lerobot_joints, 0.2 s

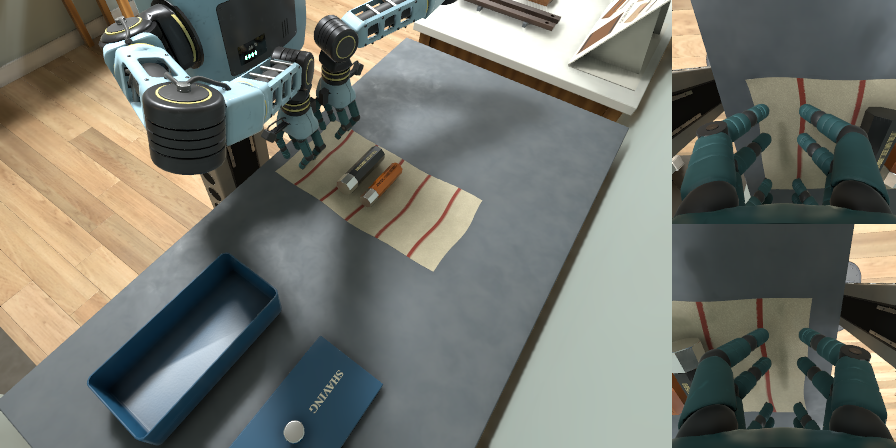R joints 105 26 -112 140 -93 70 114, 244 -57 40, 0 0 -100, -100 3 0, 30, tips 19 -23 131, 19 23 131, -19 23 131, -19 -23 131. L joints 88 33 -100 141 -100 85 106, 249 66 40, 0 0 -100, 100 -3 0, 30, tips 19 23 131, 19 -23 131, -19 -22 131, -19 23 131. Torso joints 660. Base. Camera 697 -521 718, -33 45 -83, 79 61 1
{"right_j1.pos": 105.2, "right_j2.pos": 26.0, "right_j3.pos": -111.7, "right_j4.pos": 140.1, "right_j5.pos": -92.5, "right_j6.pos": 70.1, "right_j7.pos": 113.9, "right_grip.pos": 27, "right_thumb_x.pos": 18.6, "right_thumb_y.pos": -23.3, "right_thumb_z.pos": 131.1, "right_index_x.pos": 18.6, "right_index_y.pos": 23.2, "right_index_z.pos": 131.0, "right_middle_x.pos": -18.6, "right_middle_y.pos": 22.9, "right_middle_z.pos": 131.0, "right_ring_x.pos": -18.6, "right_ring_y.pos": -22.8, "right_ring_z.pos": 131.2, "left_j1.pos": 87.6, "left_j2.pos": 33.0, "left_j3.pos": -99.5, "left_j4.pos": 140.7, "left_j5.pos": -99.9, "left_j6.pos": 84.8, "left_j7.pos": 106.5, "left_grip.pos": 27, "left_thumb_x.pos": 18.6, "left_thumb_y.pos": 23.4, "left_thumb_z.pos": 131.4, "left_index_x.pos": 18.6, "left_index_y.pos": -23.2, "left_index_z.pos": 130.7, "left_middle_x.pos": -18.6, "left_middle_y.pos": -22.3, "left_middle_z.pos": 130.7, "left_ring_x.pos": -18.6, "left_ring_y.pos": 23.5, "left_ring_z.pos": 131.1, "t1.pos": 660.4, "forward.pos": 0.0, "left.pos": 0.0, "turn_left.pos": 0.0}

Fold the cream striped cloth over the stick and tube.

{"right_j1.pos": 104.3, "right_j2.pos": 25.4, "right_j3.pos": -113.1, "right_j4.pos": 140.2, "right_j5.pos": -94.6, "right_j6.pos": 69.5, "right_j7.pos": 114.0, "right_grip.pos": 27, "right_thumb_x.pos": 18.6, "right_thumb_y.pos": -23.2, "right_thumb_z.pos": 131.2, "right_index_x.pos": 18.6, "right_index_y.pos": 23.2, "right_index_z.pos": 131.3, "right_middle_x.pos": -18.6, "right_middle_y.pos": 23.0, "right_middle_z.pos": 131.3, "right_ring_x.pos": -18.6, "right_ring_y.pos": -22.7, "right_ring_z.pos": 131.6, "left_j1.pos": 86.7, "left_j2.pos": 32.7, "left_j3.pos": -100.5, "left_j4.pos": 141.3, "left_j5.pos": -101.6, "left_j6.pos": 84.6, "left_j7.pos": 110.0, "left_grip.pos": 28, "left_thumb_x.pos": 18.6, "left_thumb_y.pos": 23.3, "left_thumb_z.pos": 131.5, "left_index_x.pos": 18.6, "left_index_y.pos": -23.5, "left_index_z.pos": 130.7, "left_middle_x.pos": -18.6, "left_middle_y.pos": -22.6, "left_middle_z.pos": 130.8, "left_ring_x.pos": -18.6, "left_ring_y.pos": 23.6, "left_ring_z.pos": 130.5, "t1.pos": 660.4, "forward.pos": 0.1, "left.pos": -0.1, "turn_left.pos": 0.0}
